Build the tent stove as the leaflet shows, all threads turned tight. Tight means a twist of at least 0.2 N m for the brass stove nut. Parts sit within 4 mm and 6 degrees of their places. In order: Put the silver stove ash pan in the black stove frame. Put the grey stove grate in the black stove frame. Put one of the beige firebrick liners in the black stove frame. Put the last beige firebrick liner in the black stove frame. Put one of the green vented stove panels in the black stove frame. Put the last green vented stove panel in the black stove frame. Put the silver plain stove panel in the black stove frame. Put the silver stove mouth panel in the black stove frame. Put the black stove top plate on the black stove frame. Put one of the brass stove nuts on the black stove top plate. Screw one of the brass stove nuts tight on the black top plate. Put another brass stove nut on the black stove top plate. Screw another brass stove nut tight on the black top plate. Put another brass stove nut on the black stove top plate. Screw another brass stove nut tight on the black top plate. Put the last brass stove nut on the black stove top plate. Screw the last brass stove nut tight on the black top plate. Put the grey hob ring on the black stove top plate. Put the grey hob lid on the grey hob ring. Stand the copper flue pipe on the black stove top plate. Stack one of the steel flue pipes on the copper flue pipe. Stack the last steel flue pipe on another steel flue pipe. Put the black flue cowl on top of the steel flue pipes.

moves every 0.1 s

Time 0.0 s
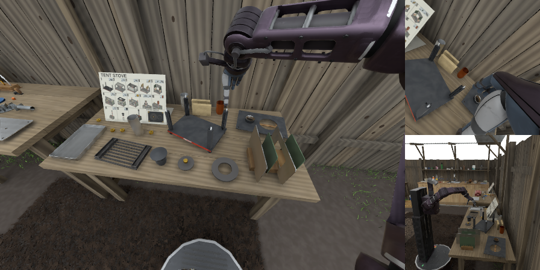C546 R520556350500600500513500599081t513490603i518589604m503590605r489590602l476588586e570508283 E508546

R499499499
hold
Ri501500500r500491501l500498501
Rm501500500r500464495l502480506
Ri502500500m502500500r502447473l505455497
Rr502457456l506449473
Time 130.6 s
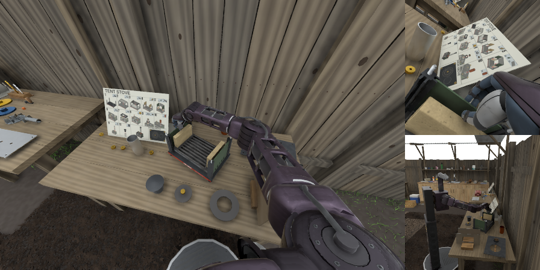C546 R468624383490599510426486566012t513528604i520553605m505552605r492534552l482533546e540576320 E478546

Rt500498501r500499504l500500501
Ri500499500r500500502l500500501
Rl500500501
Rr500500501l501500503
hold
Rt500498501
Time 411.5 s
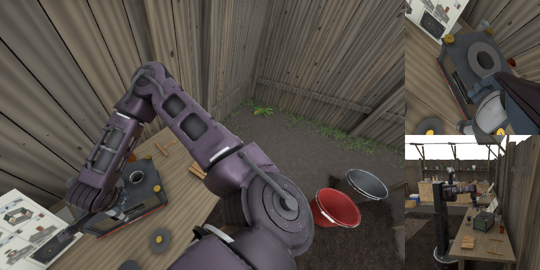C546 R437621278529593478430536561042t513512604i520566605m505566606r492534555l482533550e474538322 E448546

R531544480507465514500
R530549481505465516500
R530553481503465516500e516571512
R528554482501468515500e533580514
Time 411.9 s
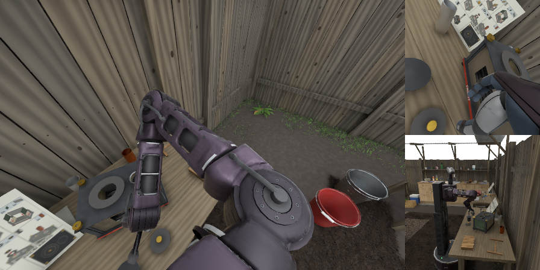C546 R450642271514599498403514518042t513512604i520566605m505566606r492534555l482533550e474557323 E448546

R524551486500475513500e546575515
R517542491500482510500e545558509
R509530496500489506500e536539505
R502517499501494503500e523521502
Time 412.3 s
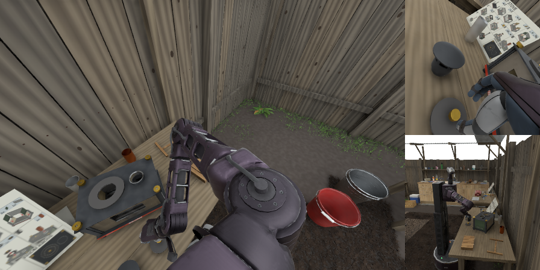C546 R457657266501600500400501492042t513512604i520566605m505566606r492534555l482533550e489581327 E448546

R499507500e511509501
Re504502501
hold
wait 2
R500500499
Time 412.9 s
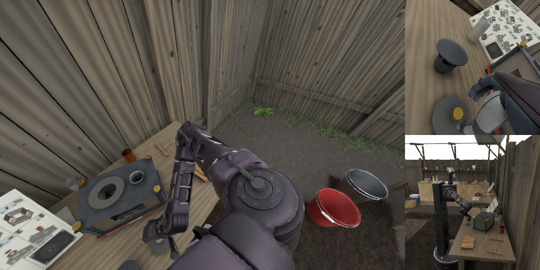C546 R457660266500600501401500489042t513512604i520566605m505566606r492534555l482533550e492583327 E448546

hold
R499501499
hold
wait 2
R500507499e507507500
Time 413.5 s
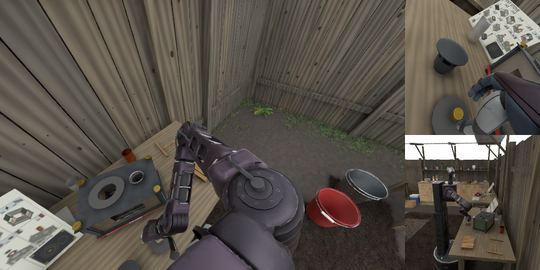C546 R456660266500600501401500489042t513512604i520566605m505566606r492534555l482533550e492583327 E448546

R500515500e513515498
R500520500e518520497
R500519500e517519497
R500515499e514516497
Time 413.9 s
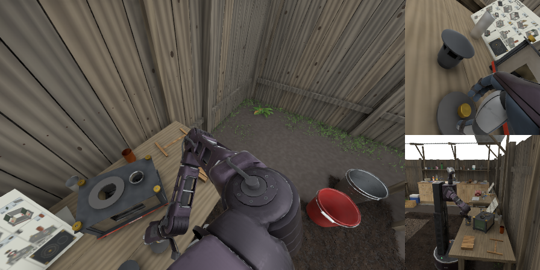C546 R456667267500600501401500489042t513512604i520566605m505566606r492534555l482533550e497590326 E448546

R500512499e511512497
R500507499
hold
hold
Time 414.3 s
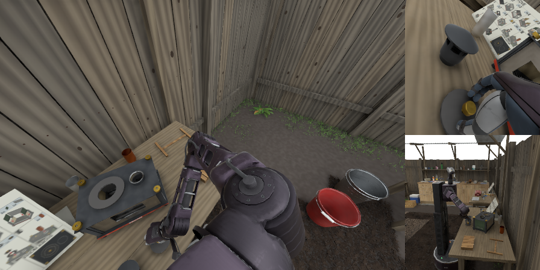C546 R457670267500600501401500489042t513512604i520566605m505566606r492534555l482533550e500593325 E448546

hold
Rt500513500i500488500m500488500
hold
Rt500512500i500487500m500487500
Rt500509500i500494500
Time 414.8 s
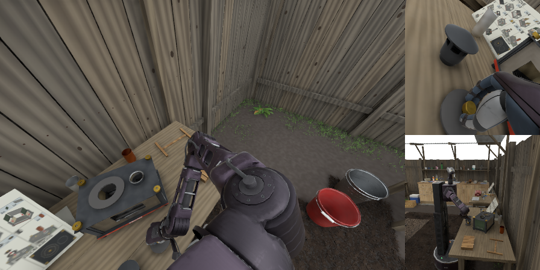C546 R457670266500600501401500489019t513523605i520555606m505555606r492534555l482533550e500593325 E448546

Rt500498500i500494500m500494500
Rt501505498i500497499m500496498
Rt501512495i499494497m500494496r500500498l500500498
Rt502519494i499493497m499493496
Rr500500497l501500498
